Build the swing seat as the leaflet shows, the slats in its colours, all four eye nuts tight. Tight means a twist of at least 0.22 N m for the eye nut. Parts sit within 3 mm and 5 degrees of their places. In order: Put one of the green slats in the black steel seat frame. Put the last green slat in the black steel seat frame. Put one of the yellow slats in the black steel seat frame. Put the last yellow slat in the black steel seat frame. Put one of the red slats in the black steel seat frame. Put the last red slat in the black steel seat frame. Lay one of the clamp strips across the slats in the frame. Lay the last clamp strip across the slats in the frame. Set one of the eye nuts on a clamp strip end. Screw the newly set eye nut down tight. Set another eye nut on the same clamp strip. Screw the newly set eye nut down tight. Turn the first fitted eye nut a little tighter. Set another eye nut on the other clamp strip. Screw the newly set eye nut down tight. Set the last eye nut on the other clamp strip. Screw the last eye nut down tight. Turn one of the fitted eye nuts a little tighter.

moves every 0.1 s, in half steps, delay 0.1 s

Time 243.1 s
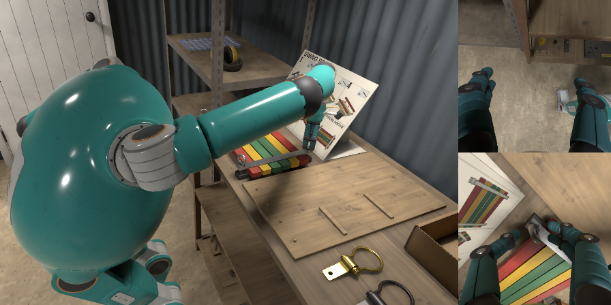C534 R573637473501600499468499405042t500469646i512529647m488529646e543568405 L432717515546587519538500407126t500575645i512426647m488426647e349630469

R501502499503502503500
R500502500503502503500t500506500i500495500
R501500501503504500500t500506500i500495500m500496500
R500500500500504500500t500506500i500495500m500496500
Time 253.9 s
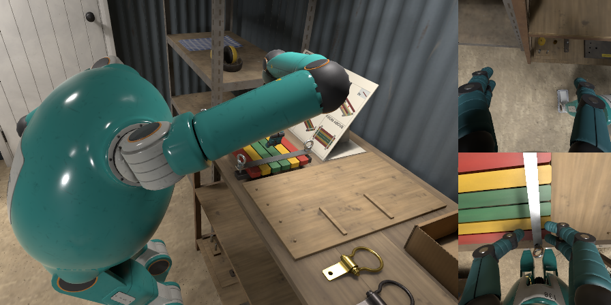C534 R533625455500600501551501414032t500474645i512524646m488524647e547554381 L432717515546587519538500407126t500575645i512426647m488426647e350630469

R471502488500422500500e502504494
R471502488500422497500
R471500488500424497500
R469502486500424500500
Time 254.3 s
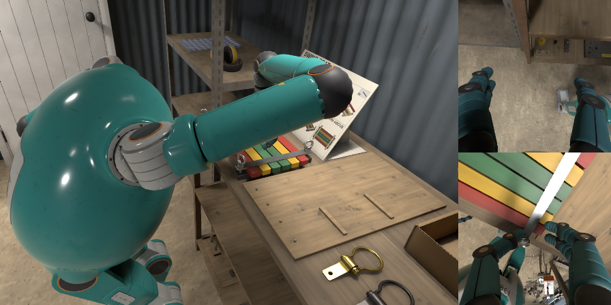C534 R526626452500600501591500458032t500474645i512524646m488524647e547556379 L432717515546587519538500407126t500575645i512426647m488426647e350630469

R469500486500424500500
R471502488500422500500
R471502488499422499500e503504497
R474504487499424499500e501506501
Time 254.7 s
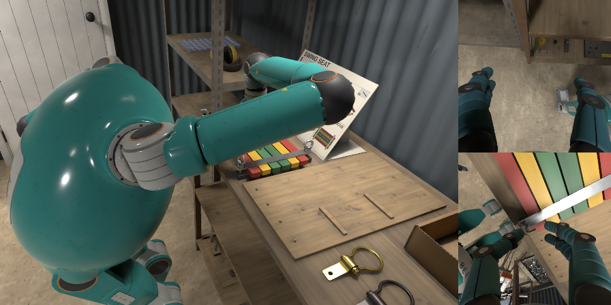C534 R520626449500600501599500515032t500474645i512524646m488524647e548558379 L432717515546587519538500407126t500575645i512426647m488426647e350630469

R477508490500426500500e502510504
R481522491500438500500
R484532494500450500500
R488546495497464500500
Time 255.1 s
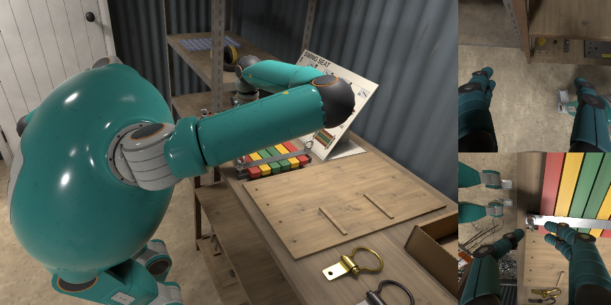C534 R515629446500600501579499561032t500474645i512524646m488524647e549562379 L432717515546587519538500407126t500575645i512426647m488426647e350630469

R496548499500474500500
R500536500500486500500
R500514500500496500500
hold
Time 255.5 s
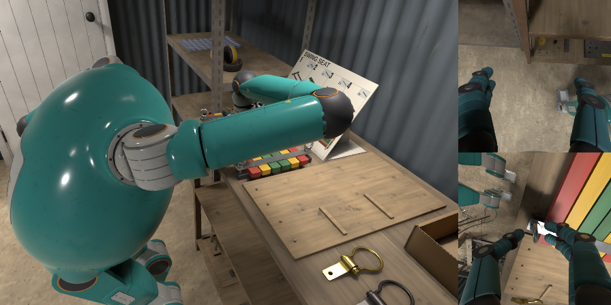C534 R514637446500600500568500573032t500474645i512524646m488524647e550566380 L432717515546587519538500407126t500575645i512426647m488426647e350630469

hold
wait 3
R500500503t500504500i500495500m500495500
R499498504497502500500
R499498501497506500500t500504500i500495500m500495500
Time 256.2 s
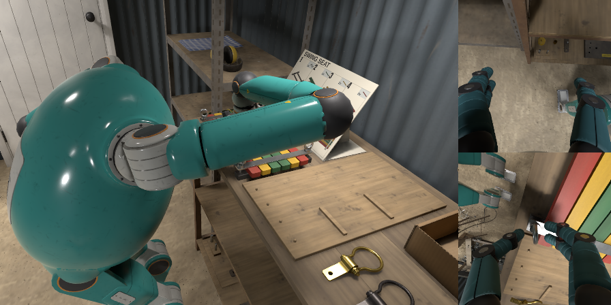C534 R514637446499600500568500573028t500476645i512522647m488522647e550566381 L432717515546587519538500407126t500575645i512426647m488426647e350630469

R500500500499506501500t500504500i500495500m500495500
R500500500501506501500t500504500i500495500m500495500
R501500501500510500500t500504500i500495500m500495500
R500500500500512500500t500504500i500495500m500495500
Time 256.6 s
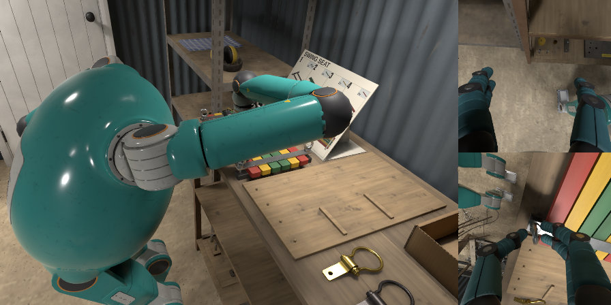C534 R514637446499600500572501570017t500481645i512516647m488516647e550566381 L432717515546587519538500407126t500575645i512426647m488426647e350630469

R500500500500512500500t500504500i500495500m500495500
R500500500500514500500t500504500i500495500m500495500
R501500501500516500500t500504500i500495500m500495500
R501500501500522500500t500504500i500495500m500500499
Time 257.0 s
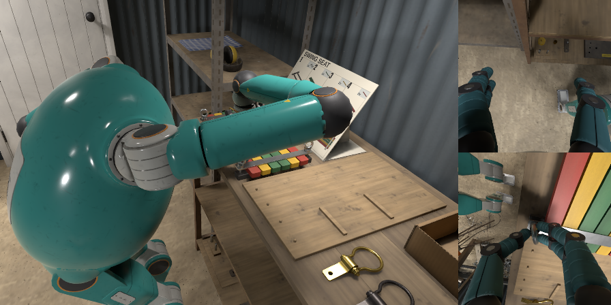C534 R514637447499600500579501562007t500486645i512510647m488512647e550566381 L432717515546587519538500407126t500575645i512426647m488426647e350630469

R500500500500528500500t500504500i500495500m500500499e497488500
R500500500500532500500t500504500
R500500500500534500500t500511495i500491496m500487496
R500500500500536500500t500520488i500485491m500478490
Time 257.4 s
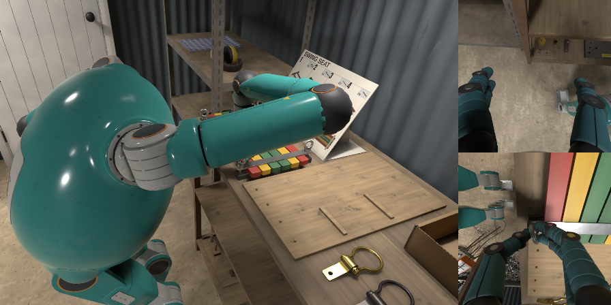C534 R514637447499600500590501543003t500489646i512506647m488513647e550564381 L432717515546587519538500407126t500575645i512426647m488426647e350630469

R500500500500538500500t500522487i500482490m500477490
R499498501500538500500t500523486i500480488m500478489
R497496500500536500500t500525484i500477487m500478488
R497496500499536501500t500527481i500475485m500477487
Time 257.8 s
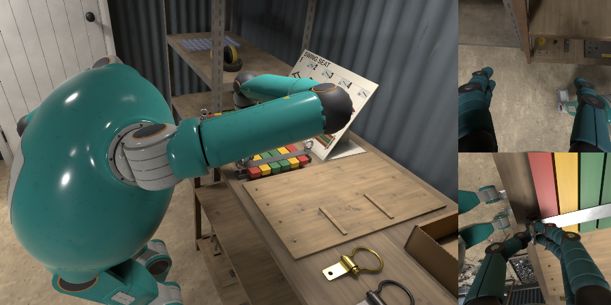C534 R515638447500600500599500517000t500492644i512505646m488507645e550564382 L432717515546587519538500407126t500575645i512426647m488426647e350630469

R499496501500536503500
R497496500501526501500t500527482
R497496500501516501500
R497496503499512501500e497490503
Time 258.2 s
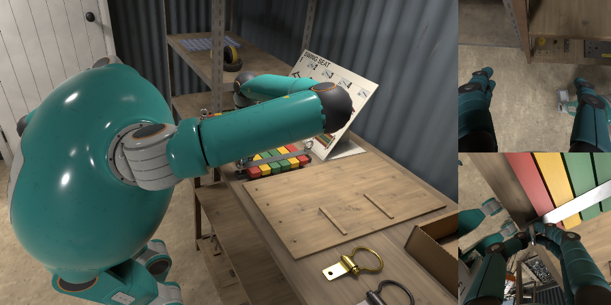C534 R515638447500600500600500494000t500493643i512505646m488507645e549563381 L432717515546587519538500407126t500575645i512426647m488426647e350630469

R497494503500512503500
R496494502500512503500
R497494503500512503500
R497494503500512503500
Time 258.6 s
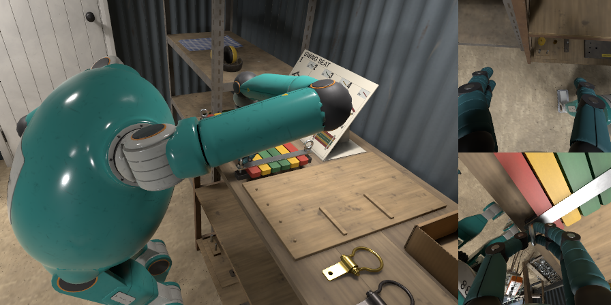C534 R515638447500600499599500485000t500493643i512505645m488506645e549562382 L432717515546587519538500407126t500575645i512426647m488426647e350630469

R497494503500512503500
R497494503501512501500
R497494503501512501500
R497494503502512504500
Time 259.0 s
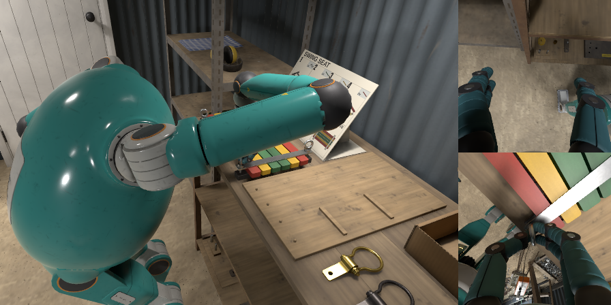C534 R515638446501600499597499476000t500493643i512505645m488506645e549562382 L432717515546587519538500407126t500575645i512426647m488426647e350630469

R497494503502514504500
R497494503500522503500m500479489
R497494503500532503500
R499494504501536501500
